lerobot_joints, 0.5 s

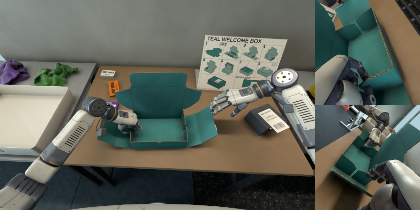R joints 25 46 -14 90 98 -92 -73, 483 -281 153, 0 23 -97, -1 97 23, 76, tips 15 4 127, 21 94 127, 4 97 126, -13 97 122, -27 96 107. L joints 18 29 -28 101 64 -78 -45, 454 119 41, -6 -3 -100, -23 97 -2, 0, tips 20 -39 105, 21 -54 107, 6 -45 63, -10 -43 56, -21 -41 50. Torso joints 741. Base. Head 0 52. Camera 123 0 666, 62 0 -79, 0 -100 0
{"right_j1.pos": 24.9, "right_j2.pos": 45.6, "right_j3.pos": -13.8, "right_j4.pos": 89.5, "right_j5.pos": 98.5, "right_j6.pos": -92.4, "right_j7.pos": -73.5, "right_grip.pos": 79, "right_thumb_x.pos": 15.3, "right_thumb_y.pos": 4.1, "right_thumb_z.pos": 127.0, "right_index_x.pos": 20.9, "right_index_y.pos": 93.6, "right_index_z.pos": 127.0, "right_middle_x.pos": 3.8, "right_middle_y.pos": 96.9, "right_middle_z.pos": 125.8, "right_ring_x.pos": -12.7, "right_ring_y.pos": 96.5, "right_ring_z.pos": 121.5, "right_little_x.pos": -27.5, "right_little_y.pos": 96.0, "right_little_z.pos": 106.6, "left_j1.pos": 18.0, "left_j2.pos": 29.0, "left_j3.pos": -28.2, "left_j4.pos": 101.0, "left_j5.pos": 63.8, "left_j6.pos": -77.9, "left_j7.pos": -44.7, "left_grip.pos": 0, "left_thumb_x.pos": 19.9, "left_thumb_y.pos": -39.3, "left_thumb_z.pos": 105.5, "left_index_x.pos": 21.0, "left_index_y.pos": -53.6, "left_index_z.pos": 106.5, "left_middle_x.pos": 6.5, "left_middle_y.pos": -45.3, "left_middle_z.pos": 63.0, "left_ring_x.pos": -9.9, "left_ring_y.pos": -43.2, "left_ring_z.pos": 55.9, "left_little_x.pos": -21.3, "left_little_y.pos": -41.2, "left_little_z.pos": 50.3, "t1.pos": 741.3, "forward.pos": 0.0, "left.pos": 0.0, "turn_left.pos": 0.0, "pan.pos": 0.0, "tilt.pos": 52.0}

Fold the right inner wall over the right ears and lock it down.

{"right_j1.pos": 24.5, "right_j2.pos": 44.8, "right_j3.pos": -13.1, "right_j4.pos": 79.4, "right_j5.pos": 100.0, "right_j6.pos": -94.1, "right_j7.pos": -83.4, "right_grip.pos": 74, "right_thumb_x.pos": 15.4, "right_thumb_y.pos": 4.1, "right_thumb_z.pos": 124.7, "right_index_x.pos": 21.0, "right_index_y.pos": 90.5, "right_index_z.pos": 125.6, "right_middle_x.pos": 3.9, "right_middle_y.pos": 89.1, "right_middle_z.pos": 125.0, "right_ring_x.pos": -12.7, "right_ring_y.pos": 90.4, "right_ring_z.pos": 121.5, "right_little_x.pos": -27.5, "right_little_y.pos": 91.6, "right_little_z.pos": 108.7, "left_j1.pos": 18.1, "left_j2.pos": 28.6, "left_j3.pos": -28.5, "left_j4.pos": 99.5, "left_j5.pos": 63.9, "left_j6.pos": -78.1, "left_j7.pos": -44.8, "left_grip.pos": 0, "left_thumb_x.pos": 23.2, "left_thumb_y.pos": -48.7, "left_thumb_z.pos": 100.9, "left_index_x.pos": 20.9, "left_index_y.pos": -44.7, "left_index_z.pos": 101.4, "left_middle_x.pos": 6.5, "left_middle_y.pos": -45.4, "left_middle_z.pos": 63.0, "left_ring_x.pos": -10.3, "left_ring_y.pos": -42.7, "left_ring_z.pos": 55.7, "left_little_x.pos": -21.2, "left_little_y.pos": -41.3, "left_little_z.pos": 50.9, "t1.pos": 740.8, "forward.pos": 0.0, "left.pos": 0.0, "turn_left.pos": 0.0, "pan.pos": 0.0, "tilt.pos": 52.0}
